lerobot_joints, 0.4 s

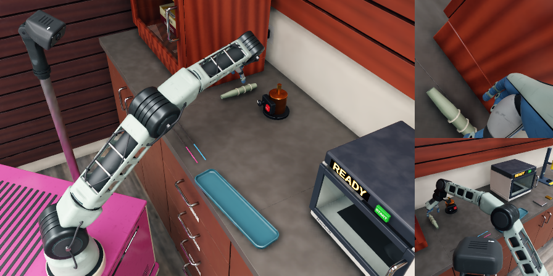R joints -43 41 29 54 15 67 -84, 620 643 997, 17 19 -97, -73 68 0, 38, tips 12 5 105, 12 74 106, 6 36 62, -8 34 55, -18 32 50. Camera 907 -639 1856, -23 71 -67, 95 30 -1
{"j1.pos": -42.7, "j2.pos": 40.9, "j3.pos": 29.3, "j4.pos": 53.7, "j5.pos": 14.8, "j6.pos": 66.5, "j7.pos": -83.6, "grip.pos": 47, "thumb_x.pos": 12.2, "thumb_y.pos": 4.6, "thumb_z.pos": 104.7, "index_x.pos": 12.3, "index_y.pos": 74.1, "index_z.pos": 105.8, "middle_x.pos": 5.6, "middle_y.pos": 36.3, "middle_z.pos": 62.0, "ring_x.pos": -8.5, "ring_y.pos": 33.5, "ring_z.pos": 55.2, "little_x.pos": -18.0, "little_y.pos": 32.5, "little_z.pos": 49.8}

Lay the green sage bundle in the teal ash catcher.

{"j1.pos": -42.8, "j2.pos": 41.3, "j3.pos": 29.3, "j4.pos": 54.5, "j5.pos": 14.7, "j6.pos": 65.4, "j7.pos": -83.9, "grip.pos": 43, "thumb_x.pos": 12.2, "thumb_y.pos": 6.7, "thumb_z.pos": 104.7, "index_x.pos": 12.3, "index_y.pos": 73.0, "index_z.pos": 105.8, "middle_x.pos": 5.6, "middle_y.pos": 36.4, "middle_z.pos": 61.7, "ring_x.pos": -8.6, "ring_y.pos": 33.8, "ring_z.pos": 55.3, "little_x.pos": -17.8, "little_y.pos": 32.5, "little_z.pos": 49.9}
